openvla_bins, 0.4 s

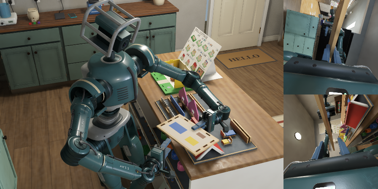R 115 226 1412, 50 -47 73, 1 85 53, 44. L 247 164 1499, -78 35 -51, -2 -84 -54, 8. Base. Camera 1213, -2 -84 -54

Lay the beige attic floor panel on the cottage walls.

128 128 128 128 128 128 101 128 128 128 128 128 128 1 80 173 139
